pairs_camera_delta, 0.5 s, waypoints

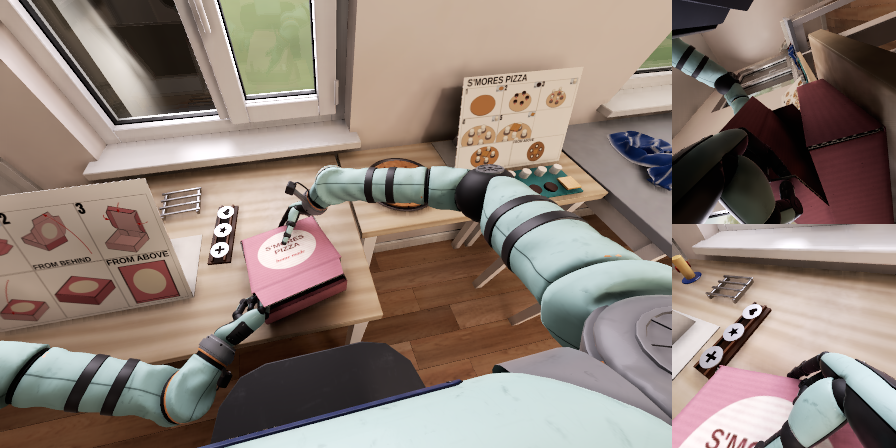R -138 25 654, -52 84 13, -30 -33 89, 61, tips 13 -11 103, 13 90 103, 5 36 62. L -171 148 547, -12 -54 83, -90 41 14, 0, tips 14 -29 88, 16 -41 93, 5 -38 53. Base. Head -12 52. Camera 1480, 1 -59 -81

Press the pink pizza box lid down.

R: position x=+28 y=+7 z=-2 rotation rx=+1.3 ry=+3.3 rz=+4.5 grip=-1 thumb thumb_x=+0 thumb_y=+0 thumb_z=+0 index index_x=+0 index_y=-2 index_z=+1 middle middle_x=+0 middle_y=+0 middle_z=+0 | L: position x=+0 y=+0 z=+0 rotation rx=+0.1 ry=+0.0 rz=-0.1 thumb thumb_x=+3 thumb_y=-8 thumb_z=-4 index index_x=+3 index_y=+11 index_z=-9 middle middle_x=+0 middle_y=+0 middle_z=+0 | base forward=+0 left=+0 turn_left=+0.0
